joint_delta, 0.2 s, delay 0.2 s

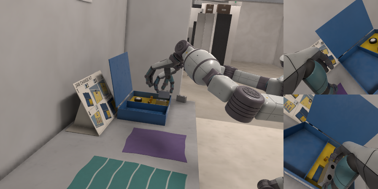R joints 126 50 -76 90 71 -78 38, 881 -285 146, -8 1 -100, 100 2 -8, 70, tips 21 10 153, 34 101 155, 9 101 154. L joints 133 33 -74 88 66 -79 44, 898 68 263, 9 -2 -100, -98 18 -9, 50, tips 21 -23 153, 34 -93 154, 9 -93 155. Torso joints 292. Base. Camera 756 1460 598, 15 -95 -27, -98 -18 8

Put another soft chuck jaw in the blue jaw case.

R464480492491460529528486t502528497i499485498m499486497 L500501501502500500501501t500500500i500500500m500500500 B500500500
